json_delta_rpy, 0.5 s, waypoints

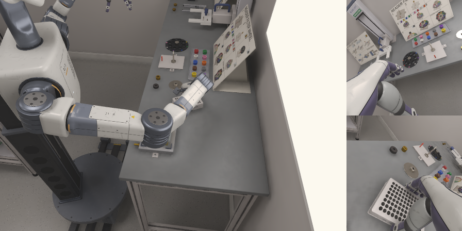R 589 20 23, 0 0 -100, -12 99 0, 84, tips 14 -2 124, 21 99 126, 4 94 125, -12 95 122, -27 95 107. L 344 517 272, 0 0 -100, -100 0 0, 96, tips 15 12 123, 21 -106 124, 4 -106 125, -13 -107 122, -28 -104 102. Base. Camera 345 -775 869, 14 64 -75, 98 -22 0

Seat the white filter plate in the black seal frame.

{"right": {"position": {"x": 0.0, "y": -0.1, "z": 7.0}, "grip": 0.72, "thumb": {"thumb_x": 2.1, "thumb_y": 26.0, "thumb_z": 0.0}, "index": {"index_x": -0.3, "index_y": -10.2, "index_z": 1.2}, "middle": {"middle_x": 0.0, "middle_y": -3.8, "middle_z": 0.0}, "ring": {"ring_x": -0.2, "ring_y": -1.8, "ring_z": 0.1}, "little": {"little_x": 0.2, "little_y": 0.6, "little_z": 0.0}}, "left": {"position": {"x": -0.1, "y": 0.0, "z": 0.0}}, "base": {"forward": -0.1, "left": -0.2, "turn_left": 0.0}}
